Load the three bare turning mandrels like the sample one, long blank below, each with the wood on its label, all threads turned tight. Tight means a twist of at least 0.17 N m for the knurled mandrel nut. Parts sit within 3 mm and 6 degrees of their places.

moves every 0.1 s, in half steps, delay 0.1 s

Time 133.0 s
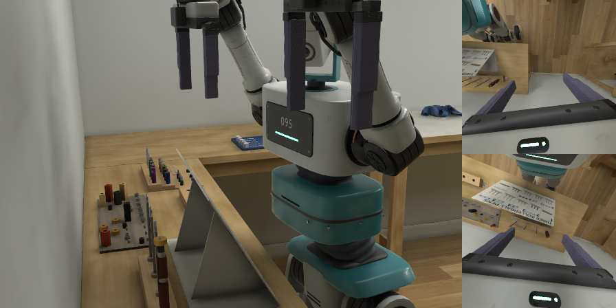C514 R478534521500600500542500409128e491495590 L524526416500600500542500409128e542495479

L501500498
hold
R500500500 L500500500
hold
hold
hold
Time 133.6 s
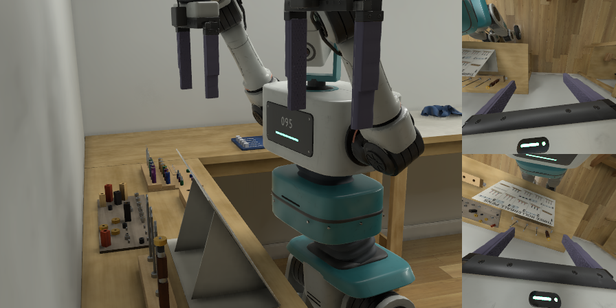C514 R479534521500600500542500409128e491495590 L525526416500600500542500409128e543495479

R494510512500494500460e483504516
R486520529501486498460e462506535
R472534551502474496460e450508560
R465548570502464496500e447512578
R462554579502458496460e446520585
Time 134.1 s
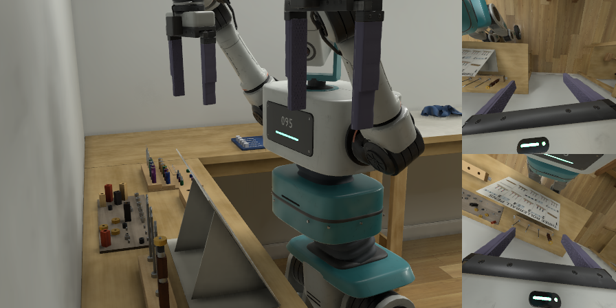C514 R474541531501600501558500419103e481496602 L525526415500600500542500409128e542495479

R461554581504456497460e450526580
R459556580504458497460e457528577
R459558580504458497461e467528575
R458558582504456497500e470534572
R458556582505456498500e472540569
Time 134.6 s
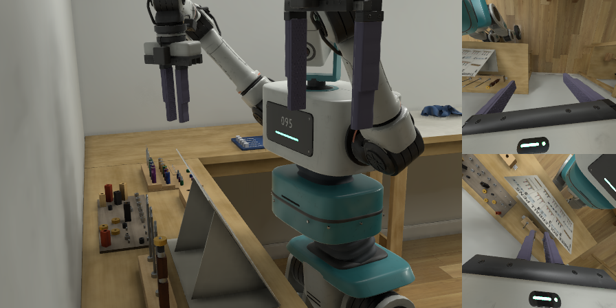C514 R463557554503600504586500449025e470505624 L525526416500600500542500409128e543495479

R459556580505458498500e473544567
R459556580505458498500e477546567
R461556581504458500500e483548565
R461556581504456500500e489550566
R458556582506456501500e494550564
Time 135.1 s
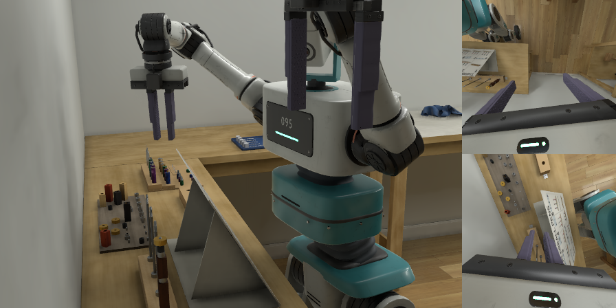C514 R452573576501600509599500488025e465518643 L525526416500600500542500409128e543495479

R458556582506458501500e498552562
R459556580504458500500e504554563
R459556580504456500500e510554561
R459556580505456503500e515554559
R461558581505456503500e521554560
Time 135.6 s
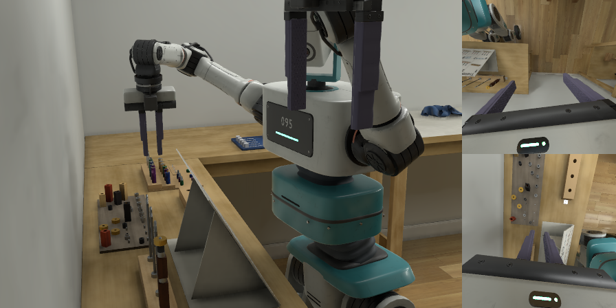C514 R440589598496599512596500529025e466533660 L525526416500600500542500409128e543495479

R461558581505456503500
R459556580505458503500
R459556580504458502500
R459556580504456502500
R458556582504456504500
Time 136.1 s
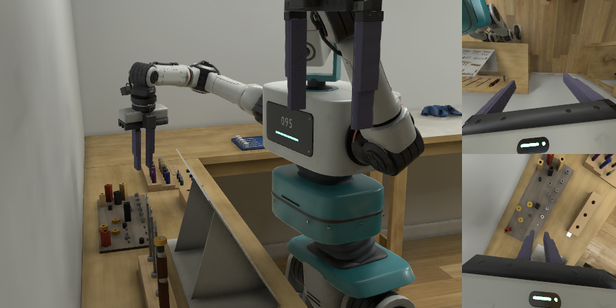C514 R429604621490599513577500564025e475549675 L525526416500600500542500409128e542495479

R458556582504456504500
R461556581504456504500
R459558580503456504500
R460560579503458504500
R463564573502460505500
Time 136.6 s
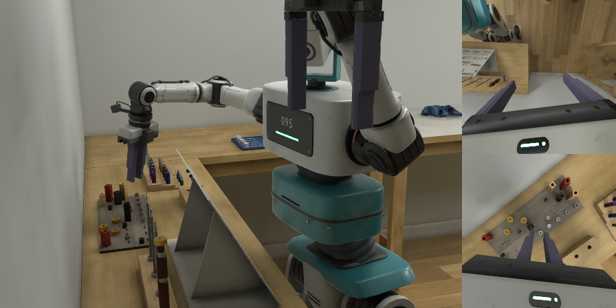C514 R418620643482598509545500589025e488561684 L525526416500600500542500409128e543495479

R470576559502468505500
R478582543503476504500
R489568521501486503500
R495544506
R498522499
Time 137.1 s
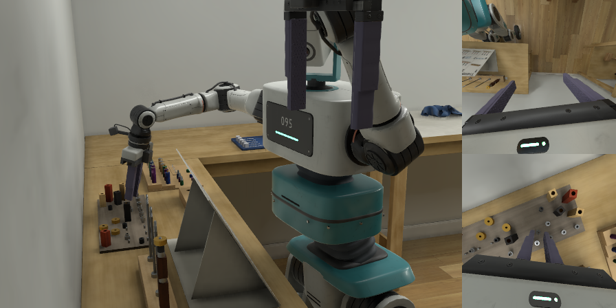C514 R414639653478597506527500596025e493564687 L525526416500600500542500409128e542495479

hold
R500500500
hold
R500502500
R498514499
R496528500
R496532500
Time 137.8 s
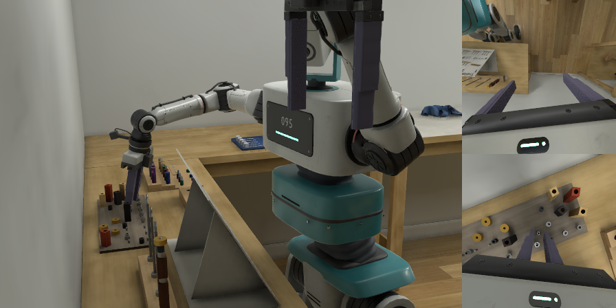C514 R413642653478597506527500596025e492564686 L525526416500600500542500409128e542495479

R498530499
R500518500
R500506500
hold
R500500500500500500475
hold
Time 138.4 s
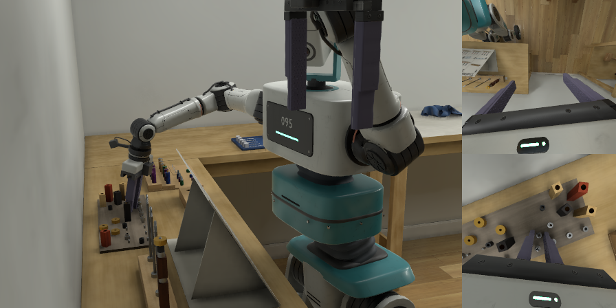C514 R413647653478597506527500596025e490563686 L525526416500600500542500409128e542495479

hold
hold
R500496500
R500484500
R500466496
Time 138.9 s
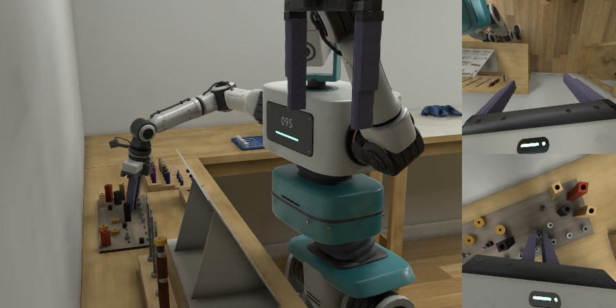C514 R413646653478597506527500596014e491563686 L525526416500600500542500409128e542495479

R506440483500498500500
R513422466500494500500
R521428441501490498500
R528444418501488498500
R531452408500486500500
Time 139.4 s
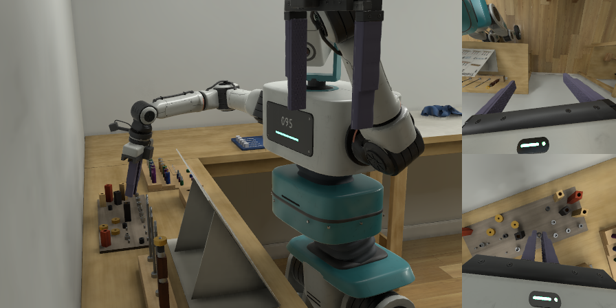C514 R416629643477597505522500598014e490562685 L525526416500600500542500409128e542495479

R533454409498486499500
R533454409499486497500
R531454408499486497500
R532454406500486500500
R534454407500486500500e451458460
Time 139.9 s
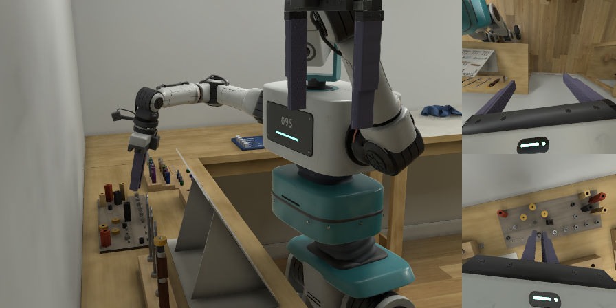C514 R425617618477597502509500600014e478556679 L525526416500600500542500409128e542495479

R533454409498486499500e453452456
R531454408498486499500
R531456408498486499500
R531454408498486499500
R534456407498486499500e461448431
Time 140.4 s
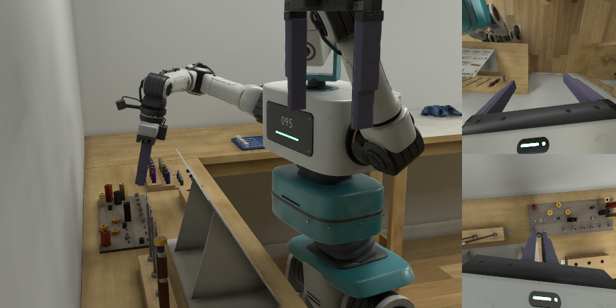C514 R434604592477597499496500600014e465543664 L525526416500600500542500409128e542495479

R534460405500486500500
R534466403500484500500
R534474403498484499500
R534486403498486499500e477466417
R531494408498486499500e483470418
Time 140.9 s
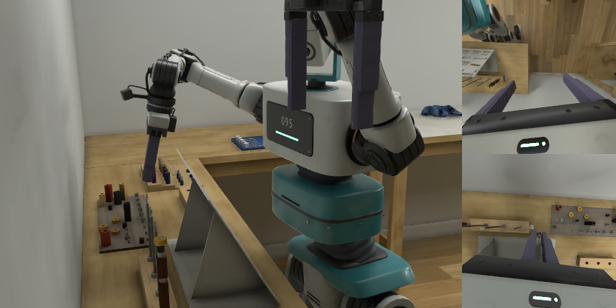C514 R443595566478597496482499598014e456531641 L525526416500600500542500409128e542495479

R524498429498490499500
R516502454497494501500
R508504479
hold
hold
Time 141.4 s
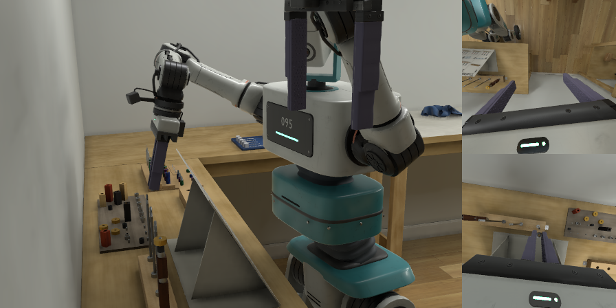C514 R448595552478597494476500597014e454528631 L525526416500600500542500409128e543495479

hold
R481500497
R470500494
R478504495
R492508498
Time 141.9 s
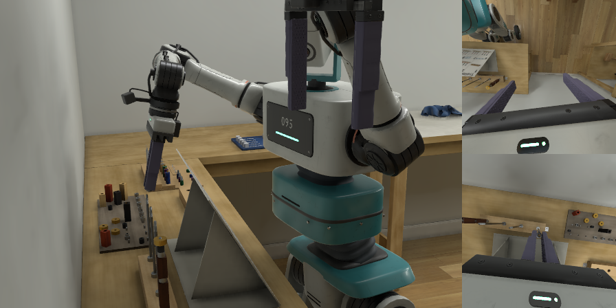C514 R444595551478597494476500597014e454529630 L525526416500600500542500409128e543495479

R500512500
R500524500
R500560500e491520495
R500594500e486532493
R500610500e483542489
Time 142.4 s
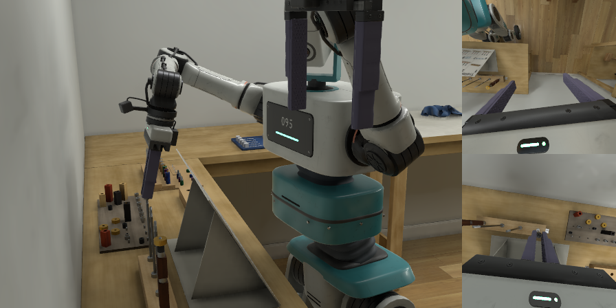C514 R444605551478597495476500597014e452534629 L525526416500600500542500409128e543495479

R499612502500500500500e483548489
R500610500e483552485
R500602500e486548484
R500574500
R500542500
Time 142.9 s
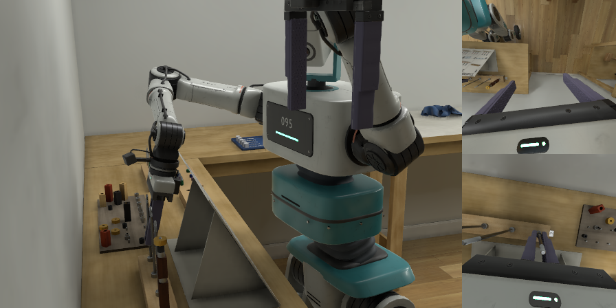C514 R444634551478597495476499597014e448546625 L525526415500600500542500409128e543495479

R500516500
hold
hold
R500500500500500500511
hold
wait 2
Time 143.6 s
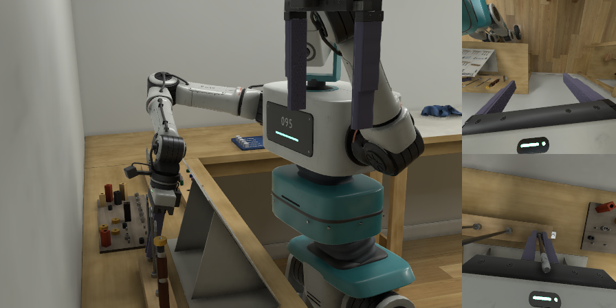C514 R444637551478597494476500597016e447547625 L525526416500600500542500409128e542495479

hold
hold
R500498500
R500482500
R500460500
R500432500
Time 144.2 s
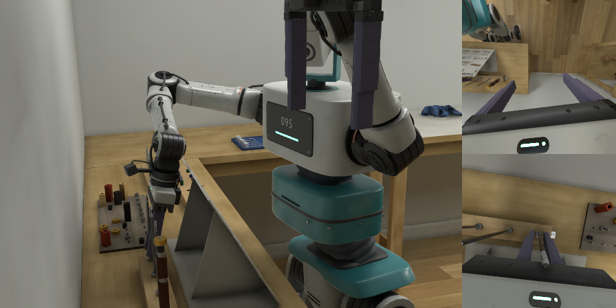C514 R444633551478597494476500597025e448545626 L525526416500600500542500409128e542495479

R500406500
R500392500e516448513
R500390500e519446512
R500390500e519452507
R498394504e518458509
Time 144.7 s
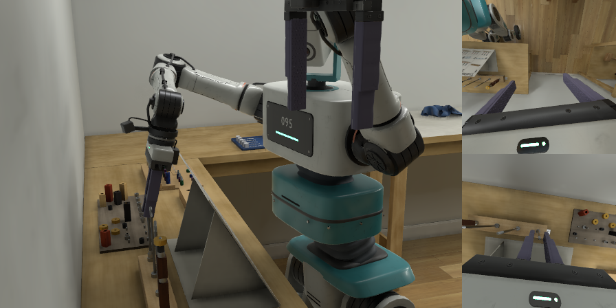C514 R444605551477597494476500597025e452533630 L525526416500600500542500409128e542495479

R490416529e519472530
R479446559500502500500e519492555
R469484583500504500500e518516579
R465516596e522532590
R464536598501504503500
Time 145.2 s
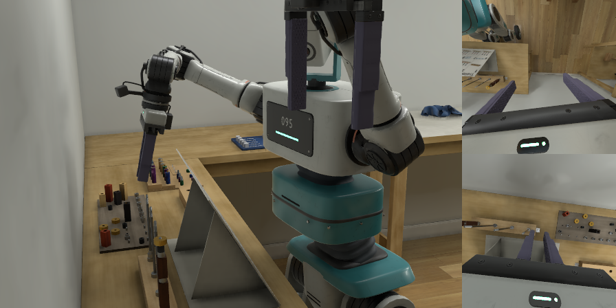C514 R438594568477597494478500597025e458533647 L525526416500600500542500409128e542495479

R466540597501504503503
R467544596502504501500
R467546596502504501500
R466548595502504501500
R466546593499504502500
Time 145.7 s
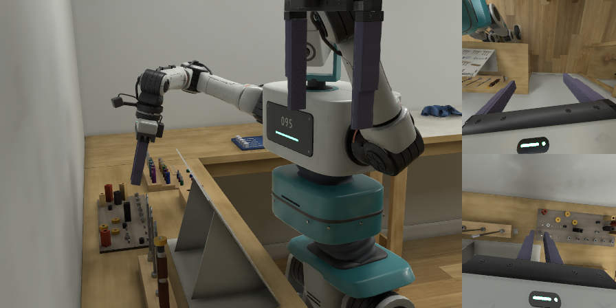C514 R428606594476597495481500598028e468547669 L525526416500600500542500409128e543495479

R466546595499504502500
R467548596502504501500
R466548593501504503500
R466546593501504503500
R466546593501504503500
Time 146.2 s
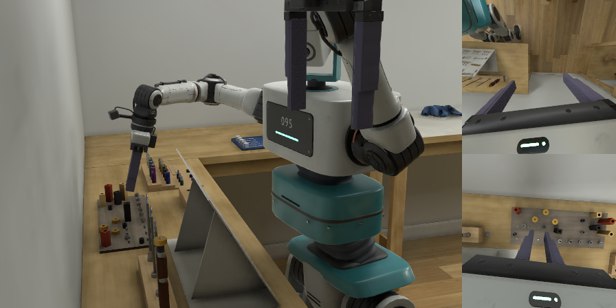C514 R419619620475597496484500599028e483559682 L525526416500600500542500409128e543495479

R471546584501504503500
R480544557
R491536527
R496520507
hold
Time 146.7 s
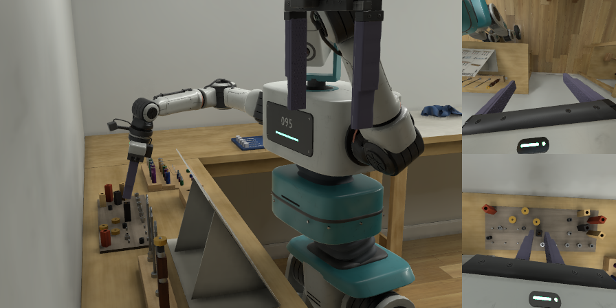C514 R415629633474596496486500599028e489562685 L525526416500600500542500409128e543495479

hold
hold
hold
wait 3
R496510498500498500500
R496522500500496500500
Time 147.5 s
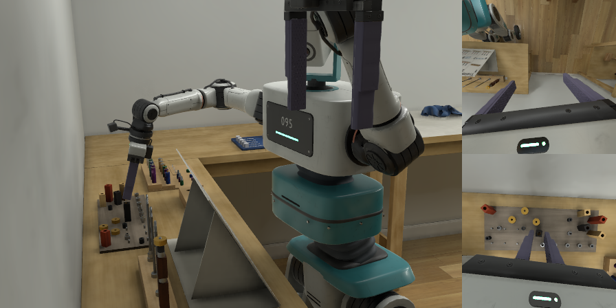C514 R414630633473596496486500599028e489562685 L525526416500600500542500409128e542495479

R497532501
R500538500
R500534500
R500526500
R500514500
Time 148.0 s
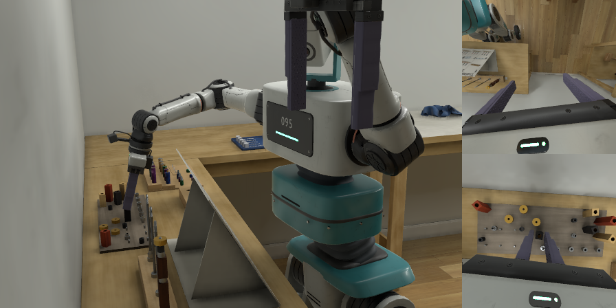C514 R414638633474596496484500599028e488562684 L525526416500600500542500409128e542495479

hold
R500500500
R500500500500500500472
hold
hold
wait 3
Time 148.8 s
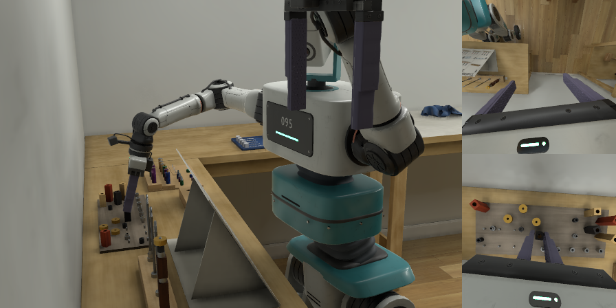C514 R414639633474596496484500599018e488562684 L525526416500600500542500409128e542495479

R500496500
R500484500
R502468496
R507448481
R515434461500498500500
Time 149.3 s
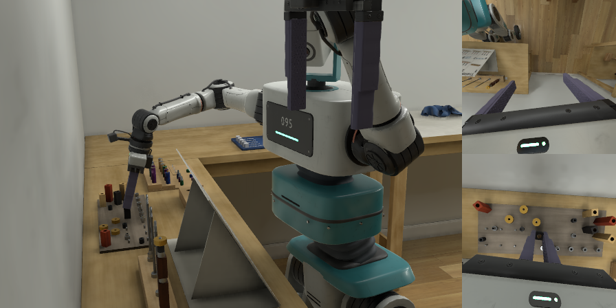C514 R414634632473596496485500599018e488561685 L525526416500600500542500409128e542495479

R524434440
R531440426501496498500
R532442420e461474476
R532444420e458466472 Le500500500
R532444420498498499500e455462464
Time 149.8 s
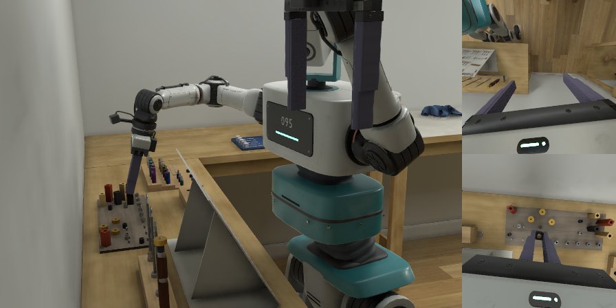C514 R422617614474596496482500598018e479556679 L525526416500600500542500409128e542494480

R533444422498496499500e457460460
R533444421
R532446420500498500500
R532446420500496500500
R532444420
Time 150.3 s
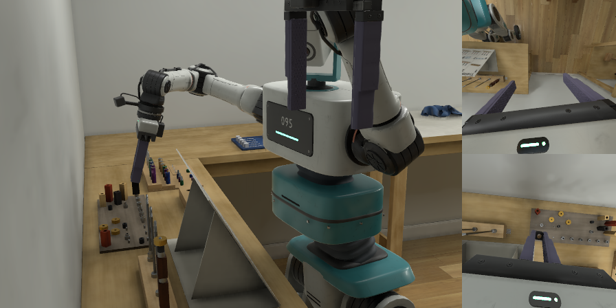C514 R430601592473596495480499598018e467544666 L525526416500600500542500409128e542495479

R533446418e466446434
R534450416498498499500e471446429
R535460413500496500500e475446425
R536470411500496500500
R536480411498496499500
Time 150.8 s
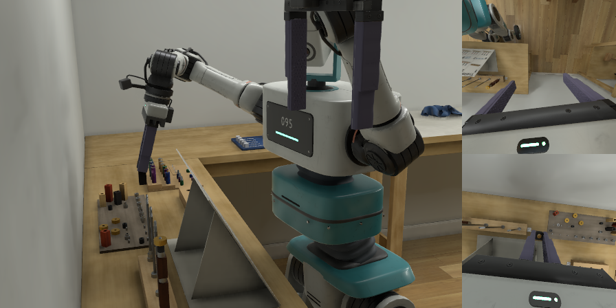C514 R440589569474596495477499597018e459529645 L525526416500600500542500409128e542495479

R534490416
R525498437
R516502459
R508502479
R503500495500498500500e502494496
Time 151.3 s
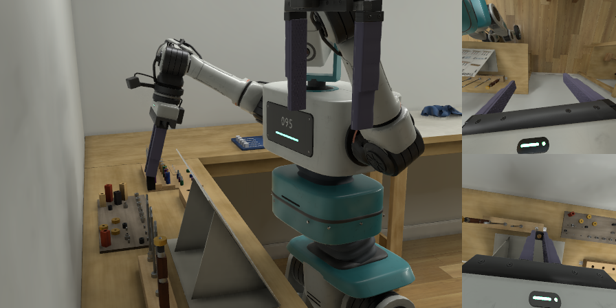C514 R447587552474596494476500597018e456525631 L525526415500600500542500409128e542495479

Re504494502
R499500502
R497502501
R487504498
R479508496
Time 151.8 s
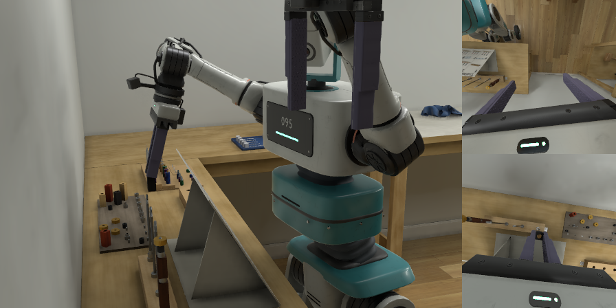C514 R446587552474596494475500597018e456525631 L525526416500600500542500409128e543495479

R484512496
R492518498
R496534498
R500550500
R499570502e489524499
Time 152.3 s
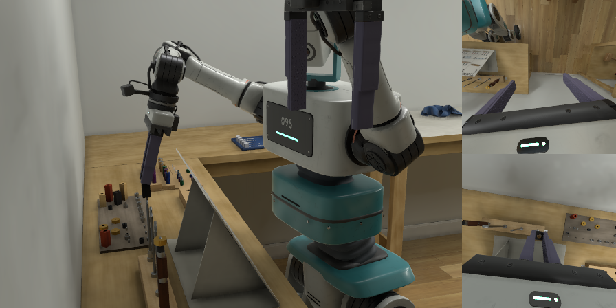C514 R443593551474596494475500597018e454529630 L525526416500600500542500409128e543495479

R500588500e486530497
R500594500e485536495
R500594500e484538492
R500586500e486536493
R500574500
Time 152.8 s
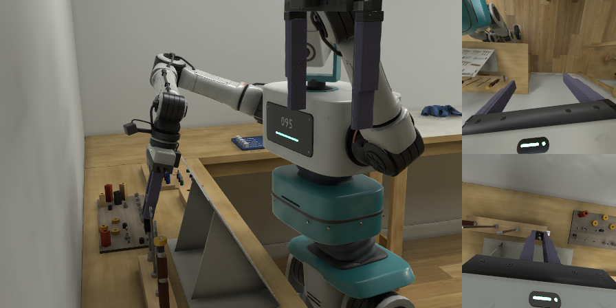C514 R443617551475597494475500597018e450538628 L525526416500600500542500409128e542495479

R500550500
R501528498
R500512500
hold
hold
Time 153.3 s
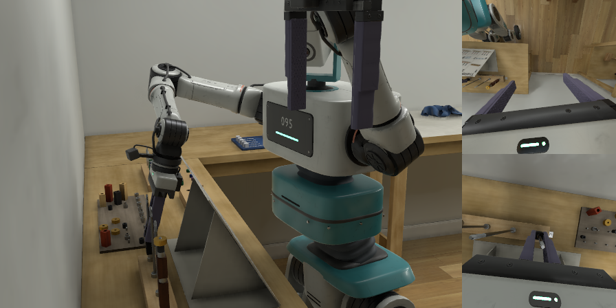C514 R443627551474596494475500597018e449542627 L525526416500600500542500409128e543495479

hold
R500500500500500500511
hold
hold
hold
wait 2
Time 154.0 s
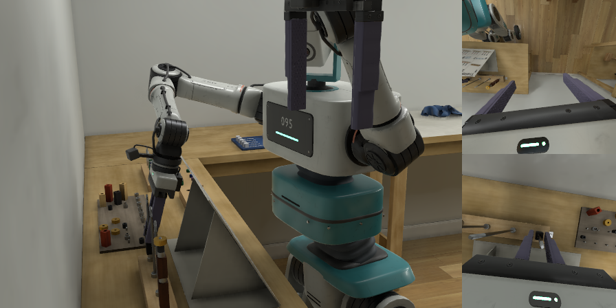C514 R443627551474596493475500597029e449542627 L525526416500600500542500409128e543495479

R500498500
R500482500
R498460499
R498432499
R498406499e516456508
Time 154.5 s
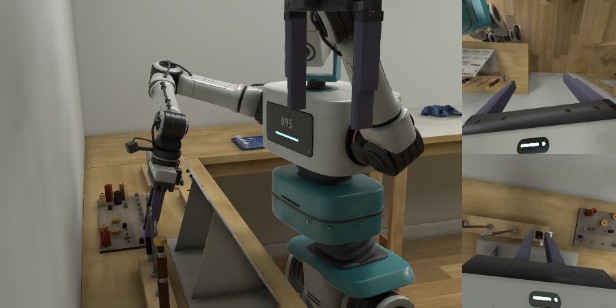C514 R443619551474596493475500597029e450538628 L525526416500600500542500409128e543495479

R500394500e520450510
R500394504e521454513
R495406522
R490428546
R484472575
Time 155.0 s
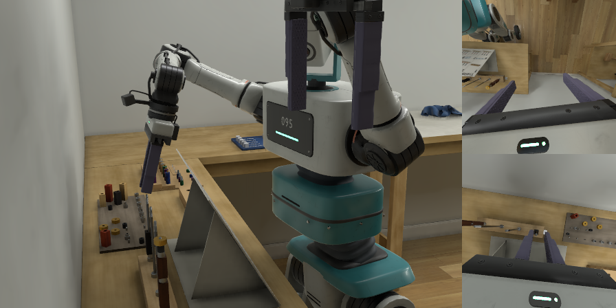C514 R442593556474596493475500597029e456528636 L525526415500600500542500409128e542495479

R479512595
R478538601e527544597
R479548599502500501497e534546591
R482554594
R481558591
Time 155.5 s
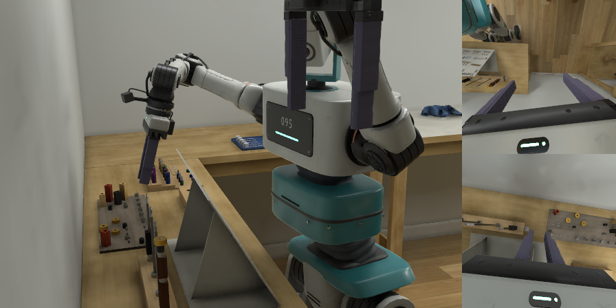C514 R437602582474596493475500597029e464541661 L525526416500600500542500409128e543495479

R479560590
R482562589
R482562589
R482562589
R482562589
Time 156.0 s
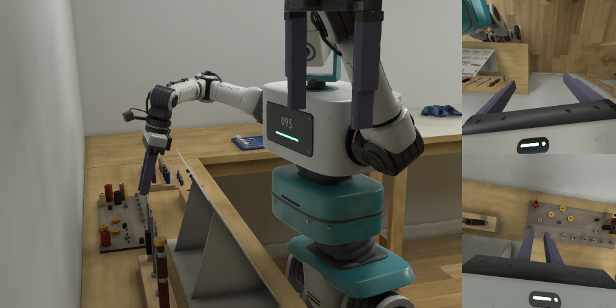C514 R432619607474596493475500597026e480557680 L525526416500600500542500409128e543495479

R482562589
R481560587
R483560579
R490552551
R495538522500502500500e513512502
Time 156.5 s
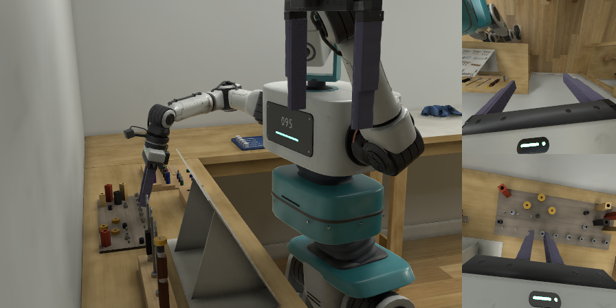C514 R427635628474596493475500597026e495564688 L525526416500600500542500409128e543495479

R498520508
hold
hold
hold
R496514498
R495530497
